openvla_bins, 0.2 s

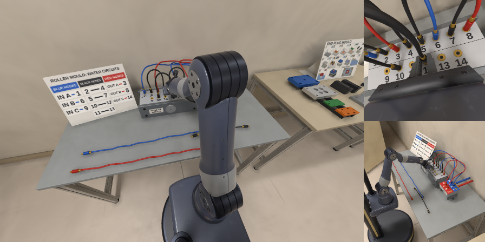R -65 -185 780, -15 -10 98, 98 -16 13, 15. Base. Head -11 50. Camera 1425, 0 -64 -77

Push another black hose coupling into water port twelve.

128 130 131 128 128 128 1 128 128 128 128 128
